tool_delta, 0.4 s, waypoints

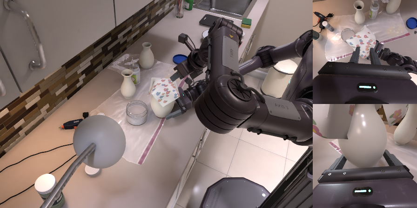R 61 786 760, -90 24 -37, -38 0 93, 110. L 103 572 723, -39 83 40, 72 0 70, 30. Camera 827, 3 71 71, 100 -4 0

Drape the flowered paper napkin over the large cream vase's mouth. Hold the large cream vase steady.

R500498490 L457439456500500500540
